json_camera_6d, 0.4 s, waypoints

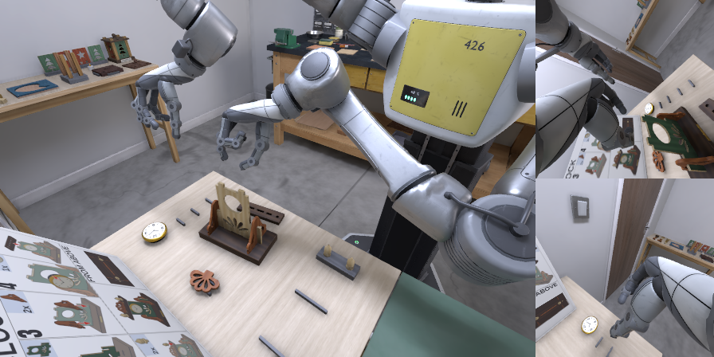R -249 -113 593, -19 93 32, -92 -28 26, 45, tips 10 -2 134, 22 43 123, 6 75 127, -12 41 108. L -70 -36 556, -35 89 28, 88 42 -22, 17, tips 15 -27 128, 18 -73 129, 7 -47 76, -11 -44 67. Base. Camera 539, -2 -79 -61
{"right": {"position": [-0.249, -0.113, 0.593], "rotation": [-0.328, 0.244, -0.913, -0.925, -0.282, 0.257], "gripper": 0.045, "thumb": [0.010, -0.002, 0.134], "index": [0.022, 0.043, 0.123], "middle": [0.006, 0.075, 0.127], "ring": [-0.012, 0.041, 0.108]}, "left": {"position": [-0.070, -0.036, 0.556], "rotation": [0.317, -0.167, 0.934, 0.880, 0.420, -0.223], "gripper": 0.017, "thumb": [0.015, -0.027, 0.128], "index": [0.018, -0.073, 0.129], "middle": [0.007, -0.047, 0.076], "ring": [-0.011, -0.044, 0.067]}, "base": [0.000, 0.000, 0.000]}

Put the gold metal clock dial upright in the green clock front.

{"right": {"position": [-0.277, -0.055, 0.599], "rotation": [-0.589, 0.282, -0.757, -0.786, -0.420, 0.454], "gripper": 0.048, "thumb": [0.010, -0.003, 0.134], "index": [0.022, 0.043, 0.123], "middle": [0.006, 0.082, 0.134], "ring": [-0.012, 0.044, 0.116]}, "left": {"position": [-0.069, -0.008, 0.547], "rotation": [0.465, -0.378, 0.801, 0.824, 0.515, -0.236], "gripper": 0.038, "thumb": [0.013, -0.013, 0.128], "index": [0.017, -0.089, 0.130], "middle": [0.007, -0.047, 0.080], "ring": [-0.011, -0.044, 0.072]}, "base": [0.000, 0.000, 0.000]}
